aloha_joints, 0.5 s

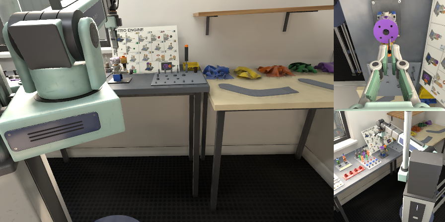R joints -65 104 70 70 0 -104 93, 300 527 1045, 0 0 -100, 48 88 0, 5. Torso joints 642. Base. Camera 68 -543 1161, 39 81 -44, 89 -45 -5
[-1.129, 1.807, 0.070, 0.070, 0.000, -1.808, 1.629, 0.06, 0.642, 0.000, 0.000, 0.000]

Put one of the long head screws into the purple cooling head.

[-1.130, 1.791, 0.073, 0.073, 0.001, -1.800, 1.631, 0.00, 0.642, 0.000, 0.000, 0.000]
